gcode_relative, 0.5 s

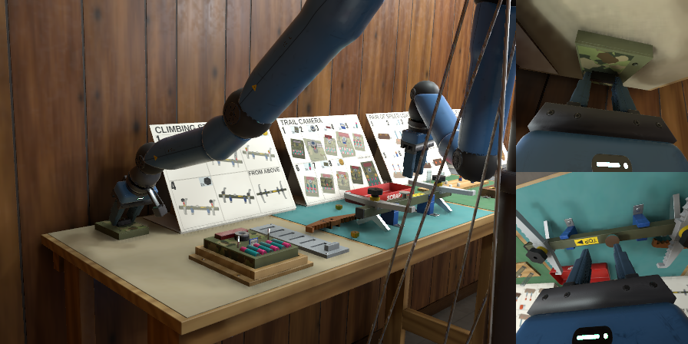R 378 -425 965, 15 -10 -98, 2 99 -10, 42. L 772 281 860, 64 1 -76, -1 100 0, 39. Base. Camera -431 922 1226, 72 -67 -18, -67 -74 2

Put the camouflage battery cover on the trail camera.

T2 G91 G1 X-90.6 Y19.2 Z5.8 A0.0 B0.0 C0.0 S0.0
